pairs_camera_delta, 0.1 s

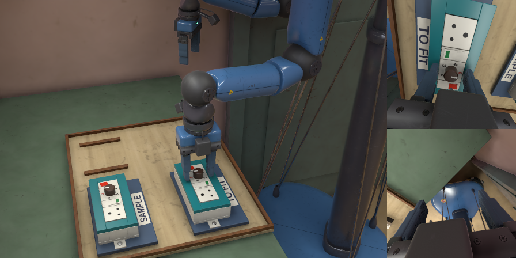R -12 -242 1517, 0 84 55, 34 -52 79, 94. L 11 100 1112, 0 84 55, -96 15 -22, 48. Base. Camera 775, 0 -84 -55

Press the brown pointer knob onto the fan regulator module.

R: position x=+0 y=+0 z=+0 | L: position x=+0 y=-9 z=-5 rotation rx=+0.1 ry=+0.0 rz=+0.0 grip=+12 | base forward=+0 left=+0 turn_left=+0.0
